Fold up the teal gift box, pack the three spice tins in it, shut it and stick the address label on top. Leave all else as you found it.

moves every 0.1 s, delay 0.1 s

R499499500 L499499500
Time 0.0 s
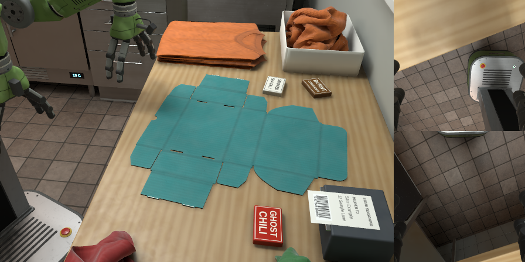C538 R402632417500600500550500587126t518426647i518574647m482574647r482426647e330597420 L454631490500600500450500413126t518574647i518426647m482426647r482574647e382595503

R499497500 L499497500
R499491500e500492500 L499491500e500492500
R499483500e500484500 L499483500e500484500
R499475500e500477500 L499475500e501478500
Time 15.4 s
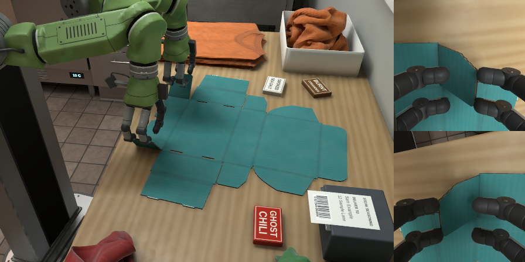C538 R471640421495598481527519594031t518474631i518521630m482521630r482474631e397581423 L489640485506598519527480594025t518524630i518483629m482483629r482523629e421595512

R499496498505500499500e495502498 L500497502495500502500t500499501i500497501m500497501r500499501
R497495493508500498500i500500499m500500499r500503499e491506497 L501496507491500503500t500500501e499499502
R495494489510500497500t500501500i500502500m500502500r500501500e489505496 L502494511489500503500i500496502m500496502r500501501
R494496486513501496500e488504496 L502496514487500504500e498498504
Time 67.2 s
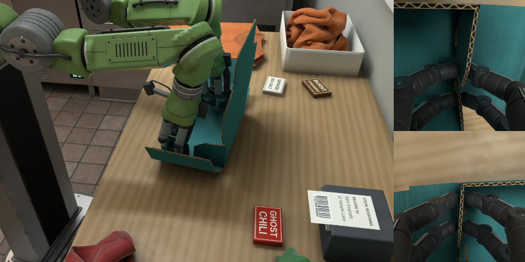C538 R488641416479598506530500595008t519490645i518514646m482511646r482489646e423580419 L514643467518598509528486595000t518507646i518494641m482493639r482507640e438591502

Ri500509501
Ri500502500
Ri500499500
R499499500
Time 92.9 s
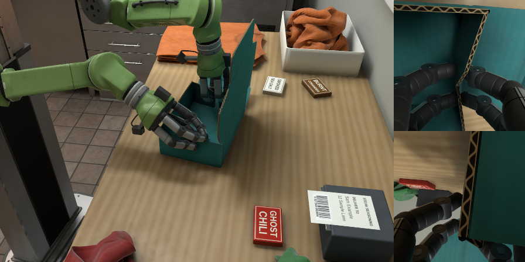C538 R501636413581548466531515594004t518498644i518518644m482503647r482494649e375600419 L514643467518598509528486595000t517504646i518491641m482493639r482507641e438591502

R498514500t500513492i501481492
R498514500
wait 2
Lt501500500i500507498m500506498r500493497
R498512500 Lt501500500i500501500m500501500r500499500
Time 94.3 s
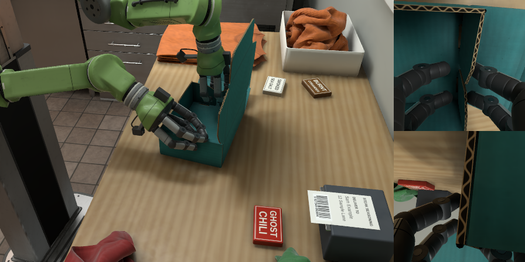C538 R501636413581548467531514594004t518497644i518517644m482503647r482494649e375600419 L514641467518598509528486595024t518519646i518479644m482481643r482519644e438591502

L503475504499500502500i500498501m500497501r500503501
L506463507497500504500t501501501i500501501m500501501r500499501
L512457517493501510500i500503501m500502501
L519459527488502515500
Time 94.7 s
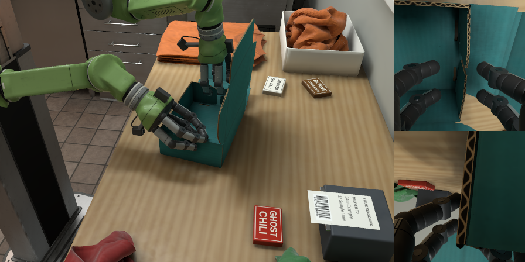C538 R501636413581548467531514594004t518497643i518517644m482503647r482494649e375600419 L515632468515599507528489595039t518526646i518471646m482471646r482529646e440587501

L525470538483502516500i500501500r500499500
L526483545480502515500
L525495549479501514500
L524503548478501512500
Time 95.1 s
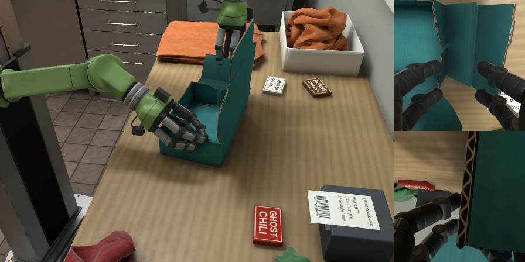C538 R501636413581548467531514594004t518497643i518517644m482503647r482494649e375600419 L523619481495599485531516594038t519527647i518473646m482473647r482527647e453576508

L519512541477501511500
L513520530476500509500
L506530516477500508500
L501536503479500507500
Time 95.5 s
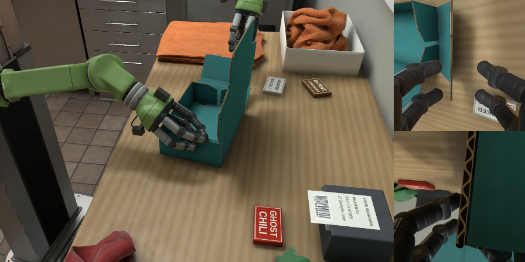C538 R501636413581548467531514594004t518497644i518517644m482503647r482494649e374600419 L530623497479587454527550582038t519527647i518473646m482473647r482527647e467571520

L495528488484500505500
L491515476490499502500
L488500467e486512488
L488490464e484509485
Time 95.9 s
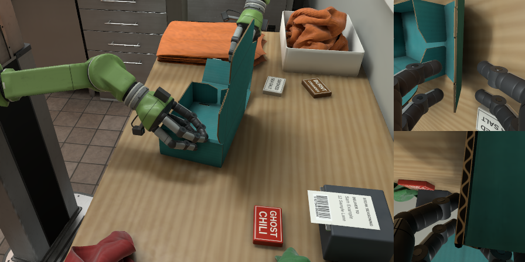C538 R501636413581548466531514594004t518497644i518517643m482503647r482494649e374600419 L529633495473571435522570568038t519527647i518473646m482473647r482527647e471575525

L487487463503500499500e483507483
Re500502500 L487490463505500498500
L487493463509498495500
L487496464513497491500
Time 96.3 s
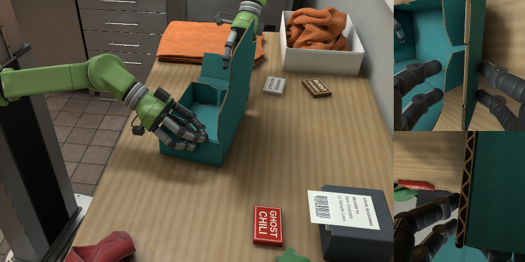C538 R501636413581548467531514594004t518497644i518517643m482503647r482494649e375600419 L524629480475574437523567570038t519527647i518473646m482473647r482527647e463578518

L488501469515495487500
L488506476515493483500
L489512483513492481500t499500499
L490515489512493480500
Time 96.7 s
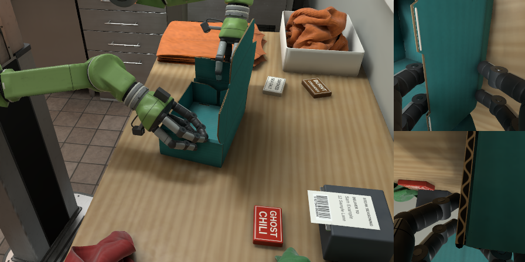C538 R501636413581548467531514594004t518497644i518517643m482503647r482494649e375600419 L520629468493588453527547584038t519527647i518473646m482473647r482527647e450584511

L492520494510494481500
L494523498508496484500
L496524502506498488500
L497523504504499493500t500499500i500501500m500502500r500498500
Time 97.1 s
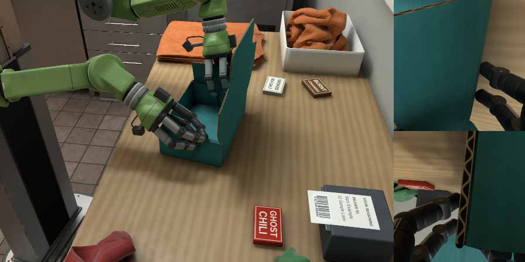C538 R501636413581548467531514594004t518497644i518517644m482503647r482494649e375600419 L517636465520592467530526592040t518529646i518473646m482473647r482527647e434593510

L498516503502499496500t501495499i500507498m500508498r500491498
L500506501t501491498i500513497m500514496r500486496
Lt500490498i500514497m500513496r500484496
Lt500495499i500505499m500505499r500490498
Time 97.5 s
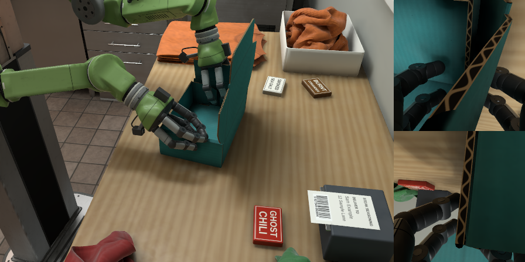C538 R501636413581548466531514594004t518497644i518517643m482503647r482494649e375600419 L517642466527592472530520593031t519526646i518479645m482480645r482525646e429596511

Lt500496500m500500501
Lt500498500i500496501m500496502r500496499
L499503499t500496499i500499501m500499501r500494498
L499504500t500488496i500511496m500511496r500482494
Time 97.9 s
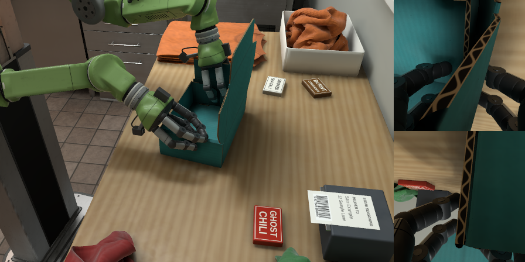C538 R501636413581548466531514594004t518497644i518517643m482503647r482494649e375600419 L517642467527592472530520593024t518524646i518484644m482485644r482523646e429596511

L499505501t500479491i500524488m500524488r500469486
L500505501t500476489i500527485m500527485r500465482
L499505500t500477490i500520490m500520489r500466482
L500507502t500480491m500522487r500472485
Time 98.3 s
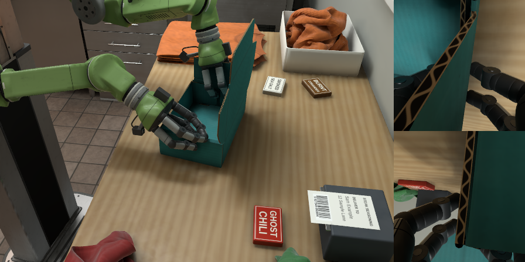C538 R501636413581548466531514594004t518497644i518517644m482503647r482494649e375600419 L517642467527592473529519594002t518516643i518498638m482495640r482513643e430595511

L500508502i500517491r500473486
L500509503i500518489m500524485
Li500519489
L500510504
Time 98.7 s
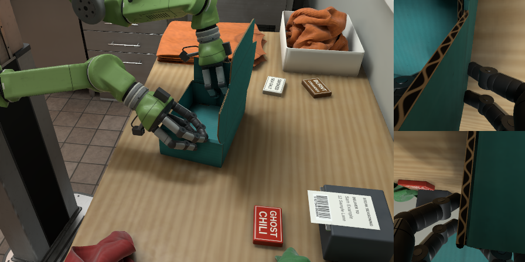C538 R501636413581548467531513594004t518497643i518517644m482503647r482494649e375600419 L517642468526592473530519594001t518514644i518497640m482494641r482511644e430595511

hold
L501511505
Lt500481491i500518490m500523487r500472484
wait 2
L500513504
L500514504500500499500
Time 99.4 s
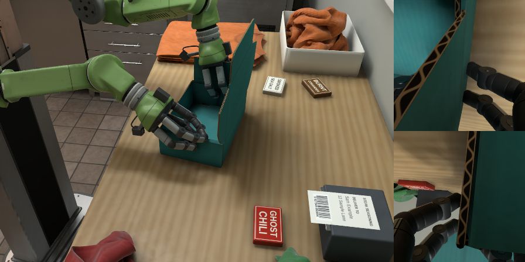C538 R500636413581548467531513594004t518497643i518518644m482503647r482494649e375601419 L517642468526592472530519593001t518513644i518496640m482493642r482510644e430595511

L500515503503500498500
R499509500 L500517503505500498500
L500519503506501497500
L500521503506501497500
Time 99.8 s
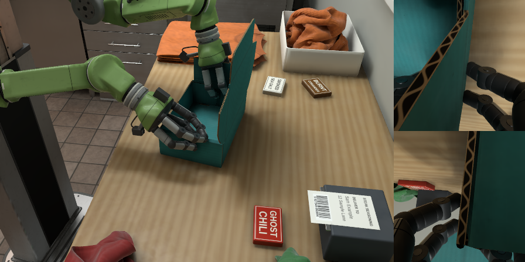C538 R500636413581547467531513594004t518497643i518518644m482503647r482494649e375601419 L518642468528593477530515594000t518512644i518496640m482494642r482510644e430595510

L499523502507501497500
L499524502508500497500
L499526502509501497500
L499526502508501498500
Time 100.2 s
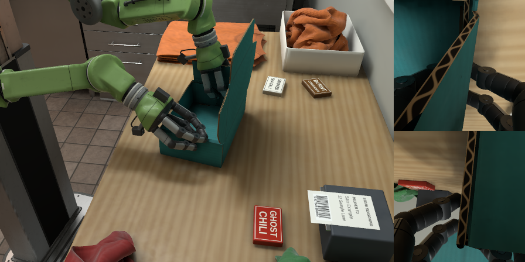C538 R500636413581547467531513594004t518497643i518518644m482503647r482494649e375601419 L518642468532594487530503595000t518512644i518497640m482495641r482511644e430595509

L499526503505502499500
hold
Lm500520489r500471483
hold
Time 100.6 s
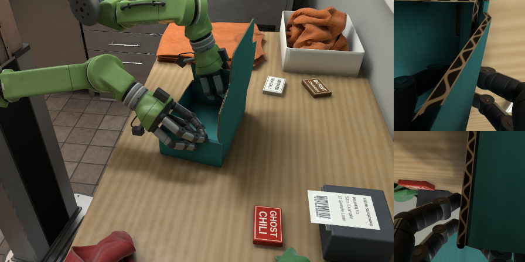C538 R500636413582547467531513594004t518497643i518518644m482503647r482494649e375601419 L518642467535593496529493595000t518512643i518497640m482496640r482512644e430595508

hold
L499521504498502502500t500491496i500510495m500510495r500484493
L499517504496502502500t500499500i500501500m500501500r500499500
L499513503496501502500t500501500i500499500m500499500r500501500
L499510503496501502500t500501500i500499500m500499500
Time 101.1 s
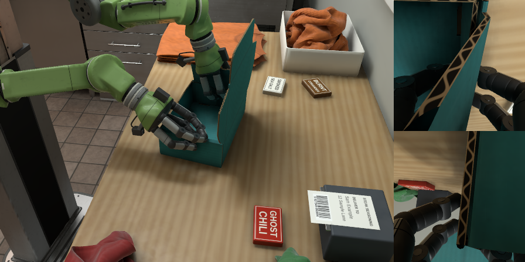C538 R500636413581547467531513594004t518497643i518518644m482503647r482494649e375601419 L517642467534594494530496595002t518514644i518496640m482496640r482514645e430595508

L500506502t500500499i500499500m500499500r500499499
L500503501497501500500t500500499i500498500m500499500r500499499
L499503501t500507500i500488503m500488503r500505500
L499502501t500510502i500482505m500483505r500507501
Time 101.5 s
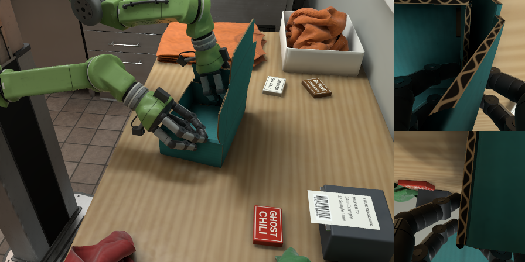C538 R500636413581548467531514594004t518497643i518517644m482503647r482494649e375601419 L517643468533594491530499595008t518517644i518493641m482492641r482518645e430596509

L499500501497500496500i500485505m500484505r500508501
L499498501496500490500t500503501m500491503r500504501
L498496501494500484500
L497495501493500480500i500498501
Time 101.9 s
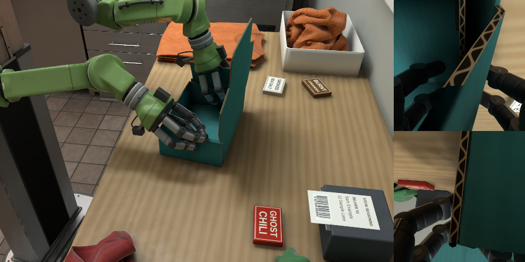C538 R501636413581548467530514594004t518497644i518517644m482503647r482494649e375600419 L517642468540591487530500595033t518526646i518477646m482476646r482525646e426597510

L497494501493500478500
L497494501493500478500
L498494501493500478500t500500501r500497500
L498495501493501477500r500494500
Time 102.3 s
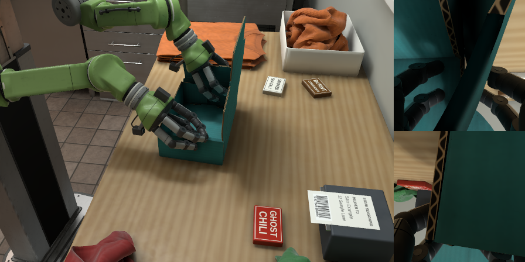C538 R501637414581548467530514594004t518497644i518517643m482503647r482494649e375600419 L517637468563575480530500595034t518525646i518475647m482475646r482530647e413600517

L497498500493501479500r500491499
L496501500494501482500t500496499i500505499m500503500r500493498
L496504500495501486500t500490497i500510497m500509498r500489497
L496506499496501488500t499486496i500514496m500513496r500485495
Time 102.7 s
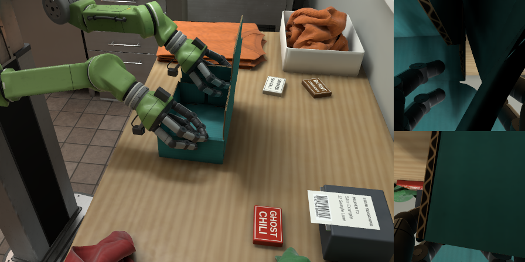C538 R501636414581548467530514594004t518497644i518517643m482503647r482494649e375600419 L518633468578558476530500596037t519531648i518478646m482477646r482530647e404601523

Lt499483496i500512496m500513496r500482495
R499510497 L497508498497502492500t499484496i500507498m500507498r500484495
Lt499485496i500501500m500501500r500484496
Lt499487497i500497502m500496502r500487497
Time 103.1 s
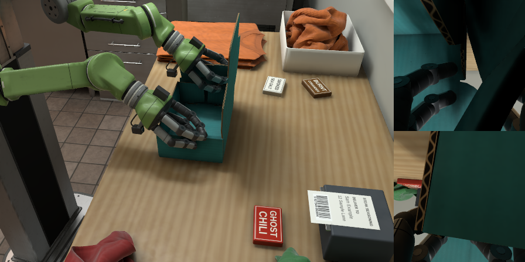C538 R500636414582547467530514594004t518497644i518517643m482502647r482493649e374600419 L517632468579555475529501596024t520531648i518490642m482490642r482530647e403601524

L498509499t499491498i500496501m500496501r500491498
L497503501500500496500t500497500i500500499m500500499r500497500
L496495503501499499500t500499500i500502499m500502499r500499500
L498487503501497500500t500501500i500501499m500501499r500501500
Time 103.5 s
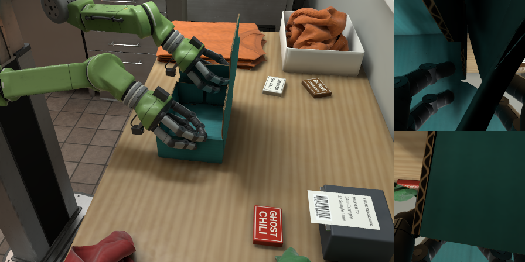C538 R500637414581548467530514594004t518497644i518517643m482503647r482494649e374600419 L516633469578558476529501596026t520531648i518488643m482487643r482532648e403601524

L499482502500497503500
L498483503501496508500t500501500
L497483504502496513500t500498500
L496485503503497516500t500496500i500493502m500493502r500498499
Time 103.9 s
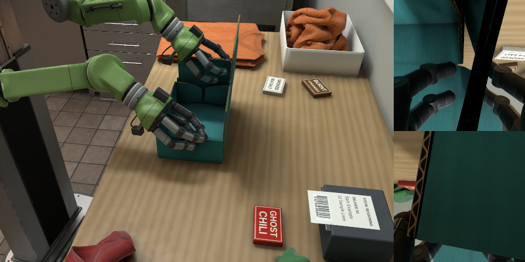C538 R500637414581548467530513594004t518497644i518517643m482503647r482494649e374600419 L515625470573565481524502597027t520532648i518489642m482488642r482532648e405599523

L495485503503497518500r500497499
L495486502503497519500t499497500r500496500
L495485503503498519500t499498499r500497500
L497485504503499520500
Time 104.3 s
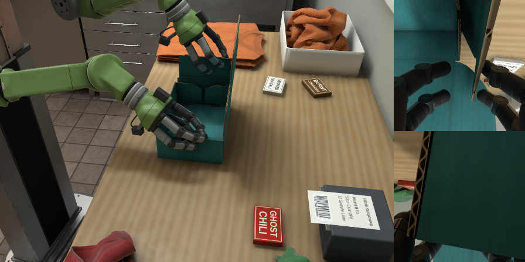C538 R500637414581548467530514594004t518497644i518517643m482503647r482494649e374600419 L512620472556581486519504598029t519528648i518483644m482482644r482529647e413596517

L498484505502500520500t500500499
L499483505501501520500t500501500
L500483506501501520500
L501484509500501520500
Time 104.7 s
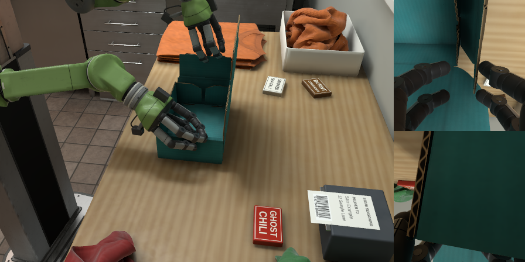C538 R500637414581548467530514594004t518497644i518517643m482503647r482494649e374600419 L510613474533594488518507598030t519528647i518482644m482481644r482528647e425588512

L501485512500502519500t500499500i500494501m500495501
L501488514499502516500i500493502m500494502r500499500
L501491514498501512500i500493502m500494502
L500496509499501507500m500496501
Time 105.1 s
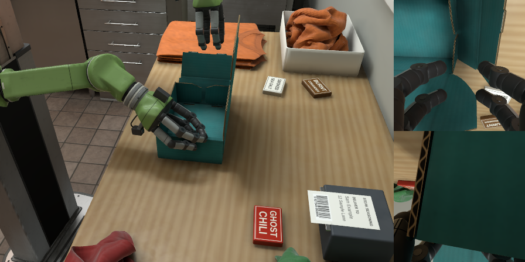C538 R500637414581548467530514594004t518497644i518517643m482503647r482494649e374600419 L509608479509599486518512598035t519528647i518477646m482477646r482528647e436576509

L500499503500500503500i500497501
Lm500498500
L501500499500500500500
L502502502499500501500
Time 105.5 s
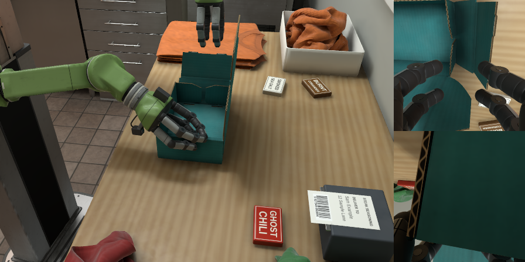C538 R500637414581548467530514594004t518497644i518517643m482503647r482494649e374600419 L509607480505599485517514598038t519528647i518474647m482474646r482527647e438573510

L506509513494500504500
L511518526487500508500
L514524537482500511500
L515526541481500511500
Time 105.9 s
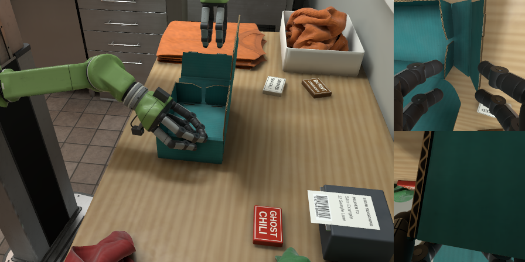C538 R500637414581548467530513594004t518497644i518517643m482503647r482494649e374600419 L511612487497596473516527595038t519528647i518473647m482473646r482527647e440573512

L511527535479501509500
L507527526479500506500
L503526515481500503500
Re501500500 L501526506484500502500e505517511
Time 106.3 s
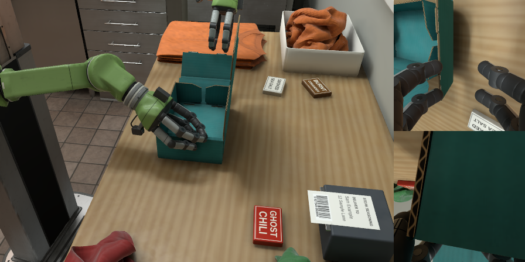C538 R500637414581548467530514594004t518497644i518517643m482503647r482494649e374600419 L515622500486583446512555583038t519528647i518473647m482473646r482527647e447575521

L499527498487500501500
L499526491490499501500
L498516482493499501500
L496505475
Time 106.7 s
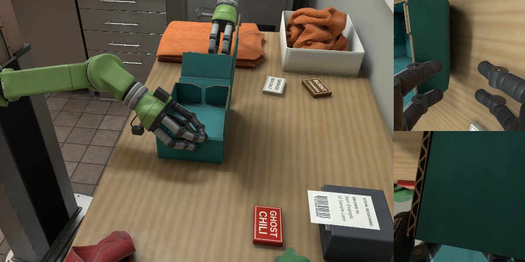C538 R500637414581548467530514594004t518497644i518517643m482503647r482494649e374600419 L515632498485572432510569571038t519528647i518473647m482473646r482527647e449581524

L495495470
L495491467501500500500
L495489465504500499500
L495491465507499498500
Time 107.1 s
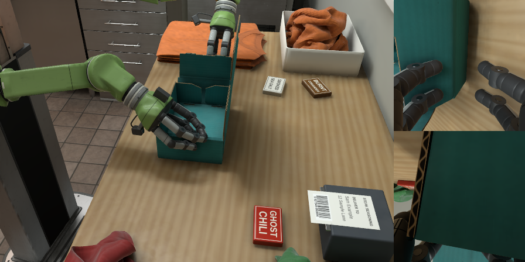C538 R500637414581548467530514594004t518497644i518517643m482503647r482494649e374600419 L513630486485572432510570571038t519528647i518473647m482473646r482527647e446583521

L495494465511498495500m500499501
L494498467515496492500
L494502472516495489500
L493506478516494486500i500499500
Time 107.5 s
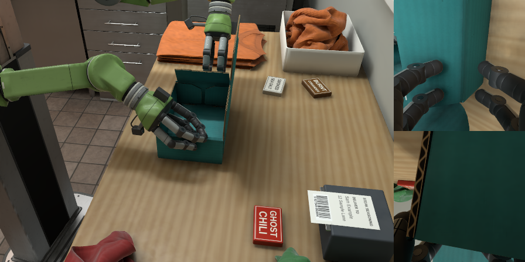C538 R500637414581548467530514594004t518497644i518517643m482503647r482494649e374600419 L511629473494584445512555583037t519528647i518475647m482474647r482527647e440584515

L493511484515493484500
L493516488515493484500i500496501
L494521493513494484500i500495501
L495524497511496485500
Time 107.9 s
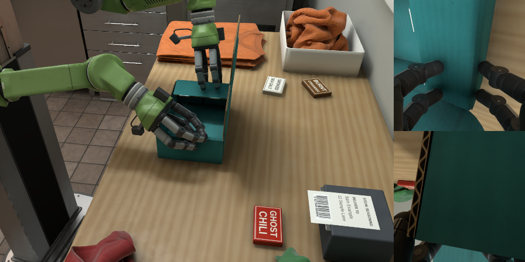C538 R500637414581548467530514594004t518497644i518517643m482503647r482494649e375600419 L509633467517592465514533593038t519528647i518474646m482473647r482527647e428589513

L495526501508497489500t500498500i500497501
L497524503506499494500
L499516503503499497500t500498499
Li500502500
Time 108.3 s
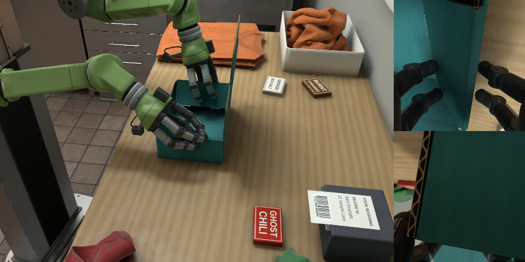C538 R500637414581548467530514594004t518497644i518517643m482503647r482494649e375600419 L507642468530592475514521597042t519527647i518470647m482473647r482527647e419593514

Li500503500
hold
Lt500498501i500501500m500504500r500496500
L500503501t500496501m500506500r500494500
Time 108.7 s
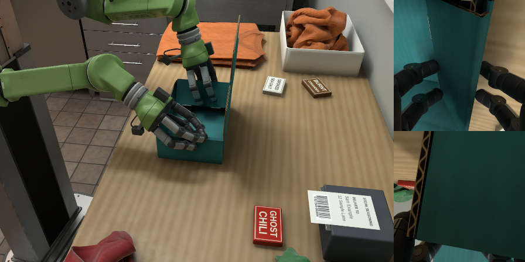C538 R500637414581548467530514594004t518497644i518517643m482503647r482494649e375600419 L507642468531592475514521597040t519527646i518470647m482473647r482527647e418594515

L500504503501501500500t500501500
L501504503m500506500r500494500
L501503503m500501499r500494499
L501503503i500501499m500501499r500494499
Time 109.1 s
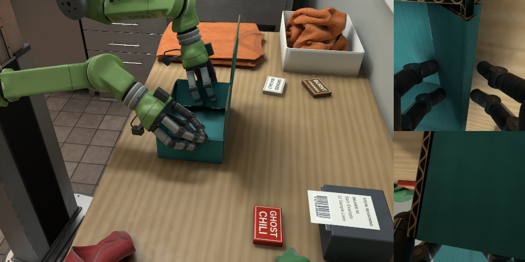C538 R500637414581548467530514594004t518497644i518517643m482503647r482494649e375600419 L507643469531592476515521597041t519527647i518469647m482477648r482521647e418594515

L501503503t500495499i500508498m500510497r500493498
L501503503t500484496i500524493m500526491r500480492
L501502503t500476490i500536485m500538482r500469483
L501502502t500478490i500533484m500536480r500469481
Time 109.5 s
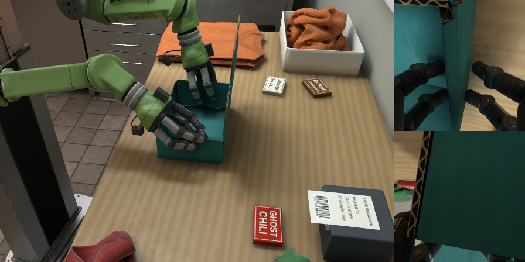C538 R500637414581548467530514594004t518497644i518517643m482503647r482494649e374600419 L507644470531592476515520597020t519517644i518481644m482483646r482512645e418594515

L501501502t500486494i500527487r500471483
L501500502t500490496i500522489m500531482r500474486
L501500501
L501500501r500476487
